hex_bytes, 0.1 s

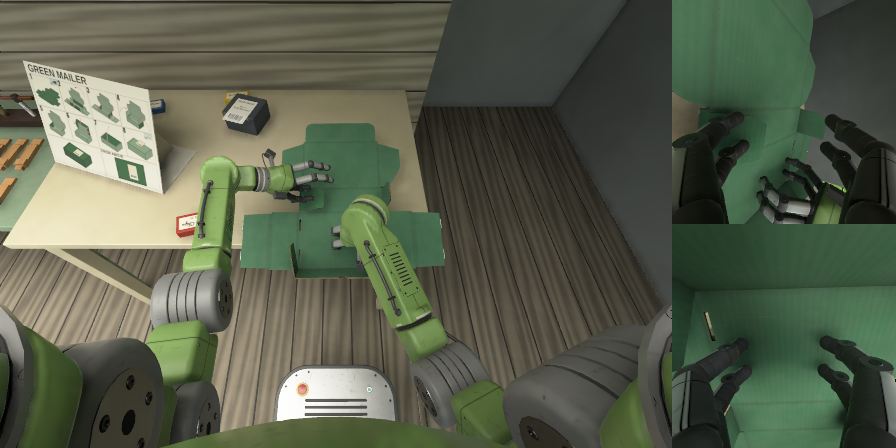R 54 732 388, -1 95 31, -100 -1 -1, 79, tips 18 -47 146, 18 48 146, -18 48 146, -18 -48 147. L -52 643 515, 80 50 32, 55 -84 -6, 90, tips 18 53 146, 18 -53 147, -18 -50 147, -18 53 147. Base. Head 0 59. Camera 1552, 0 86 52, 100 0 0

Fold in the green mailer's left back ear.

80080080080080080044680080080080080080080080080080080080084C7EE71C8008008004938008008008008008008007ED802800800800800800800800800
